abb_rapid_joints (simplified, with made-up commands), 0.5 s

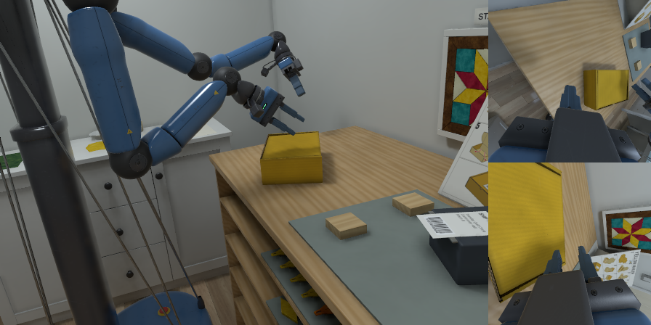R joints -18 -4 126 -24 -75 -63, 536 -162 152, 76 -17 -63, 61 -14 78, 34. L joints 6 48 58 37 -100 -32, 712 150 179, 11 -59 -80, -59 -69 42, 0. Torso joints 700. Base. Camera 100 -1099 419, 27 90 -33, 94 -32 -10
T_ROB_R: MoveAbsJ [-17.5,-4.4,125.5,-23.8,-75.4,-63.2], v10, fine, tool0;
T_ROB_R: g_MoveTo 34.2;
T_ROB_L: MoveAbsJ [6.1,47.9,57.8,37.3,-99.8,-31.8], v10, fine, tool0;
T_ROB_L: g_MoveTo 0.0;
Set_torso [700.2];
Set_base [0.0,0.0,0.0];

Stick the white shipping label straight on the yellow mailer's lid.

T_ROB_R: MoveAbsJ [4.9,-10.3,127.7,-7.7,-64.6,-80.4], v300, fine, tool0;
T_ROB_L: MoveAbsJ [6.1,47.9,57.9,37.2,-99.8,-31.7], v10, fine, tool0;
Set_base [0.1,0.1,0.0];
